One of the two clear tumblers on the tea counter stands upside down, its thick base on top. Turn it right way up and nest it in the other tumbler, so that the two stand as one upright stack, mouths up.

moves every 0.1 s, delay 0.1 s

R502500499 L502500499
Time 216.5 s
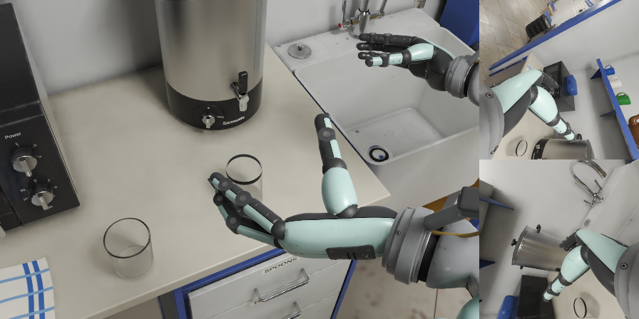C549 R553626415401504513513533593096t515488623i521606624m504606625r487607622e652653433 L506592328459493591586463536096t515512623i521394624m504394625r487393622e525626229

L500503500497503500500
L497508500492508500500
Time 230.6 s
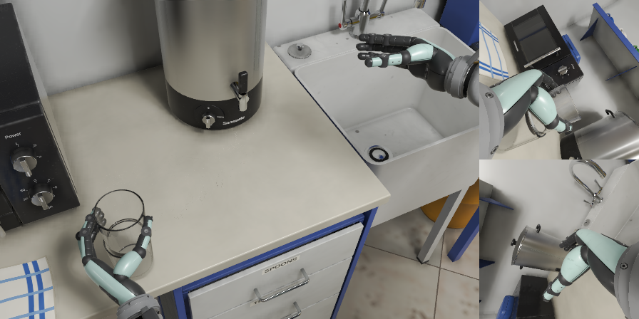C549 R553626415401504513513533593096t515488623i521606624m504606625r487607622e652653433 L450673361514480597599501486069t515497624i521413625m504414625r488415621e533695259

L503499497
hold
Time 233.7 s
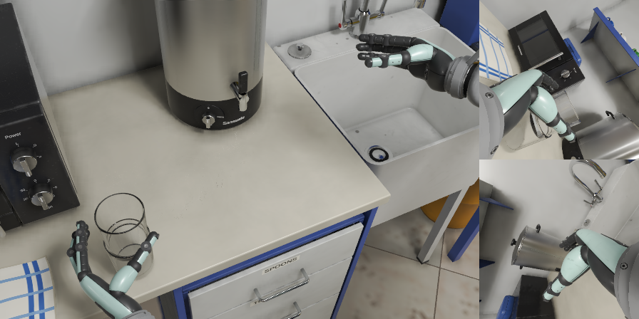C549 R553626415401504513513533593096t515488623i521606624m504606625r487607622e652653433 L449673350514481597599501486096t515512623i521395624m504394626r487393622e531696247

L498479460487500502500
L498477466484500502500
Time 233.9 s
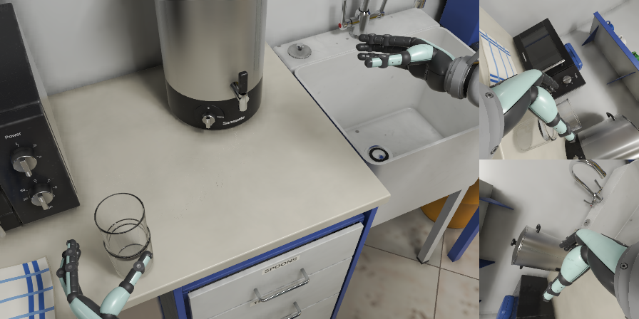C549 R553626415401504512513533593096t515488623i521606624m504606625r487607622e652653433 L448669341514488598599501486096t515512623i521395624m504394626r487393622e527690235

L498475470483500502500
L500476476487500502500
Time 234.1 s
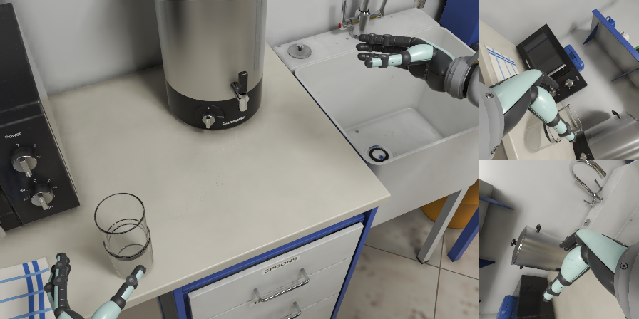C549 R553626415401504513513533593096t515488623i521606624m504606625r487607622e652653433 L446665334514500599599501486096t515512623i521395624m504394625r487393622e524680226

L501478481492500501500
L502486490496500500500
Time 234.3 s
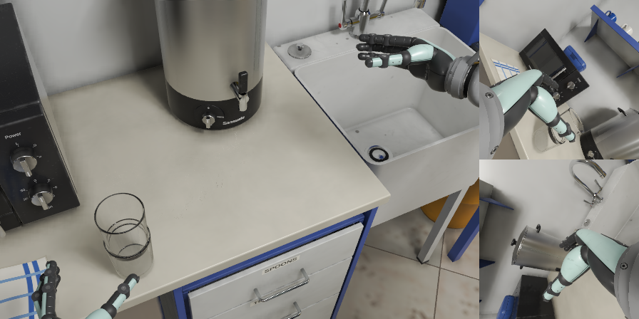C549 R553626415401504513513533593096t515488623i521606624m504606625r487607622e652653433 L446660329514508599599501486096t515512623i521395624m504394626r487393622e524674222

hold
hold
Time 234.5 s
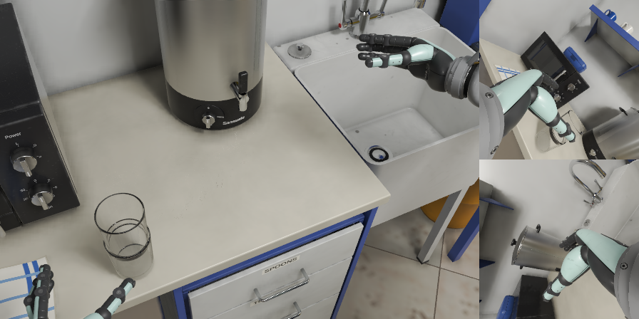C549 R553626415401504513513533593096t515488623i521606624m504606625r487607622e652653433 L446658327514510598599500486096t515512623i521395624m504394625r487393622e524673221

hold
L503498499
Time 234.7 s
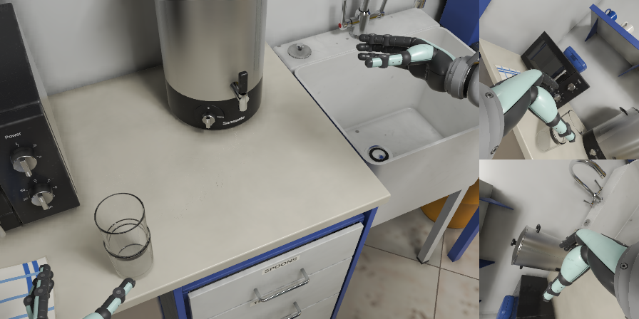C549 R553626415401504513513533593096t515488623i521606624m504606625r487607622e652653433 L446658328514511598599500486096t515512623i521395624m504394625r487393622e524673221

hold
hold
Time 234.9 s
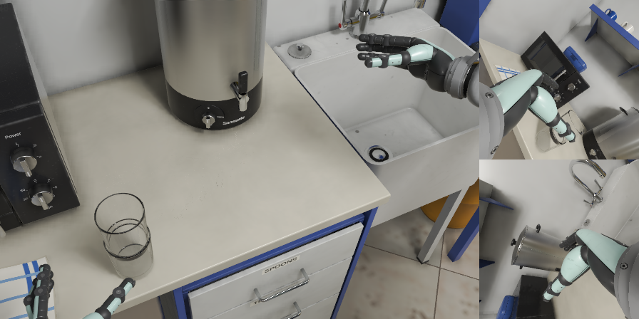C549 R553626415401504513513533593096t515488623i521606624m504606625r487607622e652653433 L446658327514510598599500486096t515512623i521395624m504394625r487393622e524673221

hold
hold
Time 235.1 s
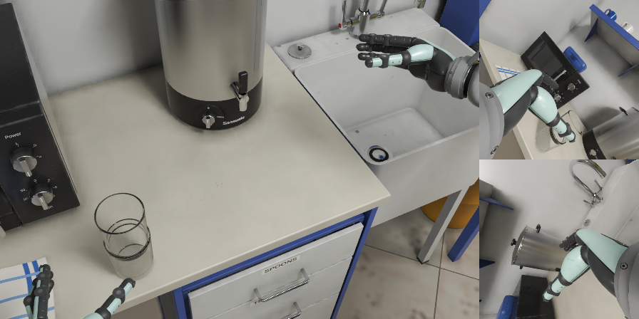C549 R553626415401504513513533593096t515488623i521606624m504606625r487607622e652653433 L446658327514510598599500486096t515512623i521395624m504394626r487393622e524673221

hold
hold
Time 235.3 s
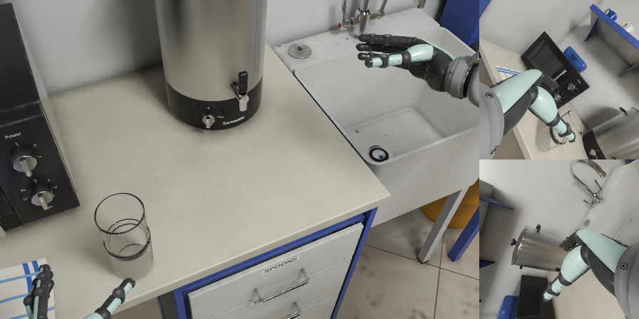C549 R553626415401504513513533593096t515488623i521606624m504606625r487607622e652653433 L446658327514510598599500486096t515512623i521395624m504394625r487393622e524673221

hold
hold
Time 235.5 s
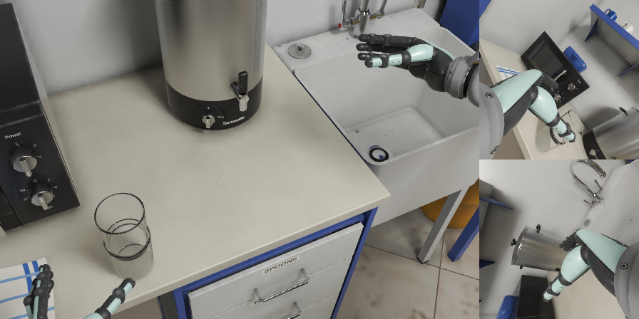C549 R553626415401504513513533593096t515488623i521606624m504606625r487607622e652653433 L446658327514510598599500486096t515512623i521395624m504394625r487393622e524673221

hold
hold
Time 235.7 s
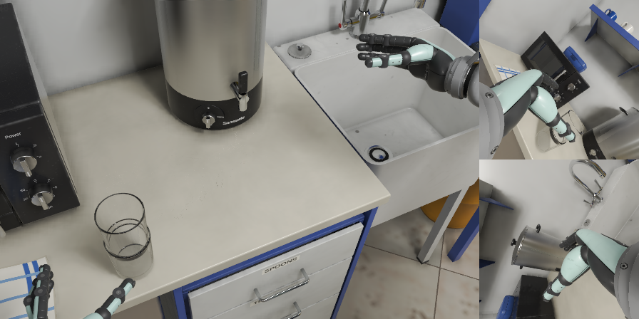C549 R553626415401504513513533593096t515488623i521606624m504606625r487607622e652653433 L446658327514510598599500486096t515512623i521395624m504394626r487393622e524673221

hold
hold
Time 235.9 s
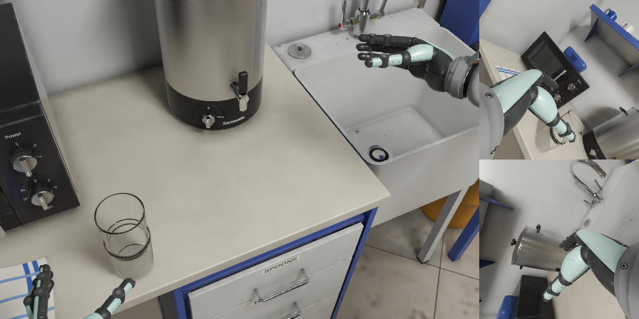C549 R553626415401504513513533593096t515488623i521606624m504606625r487607622e652653433 L446658327514510598599500486096t515512623i521395624m504394626r487393622e524673221

hold
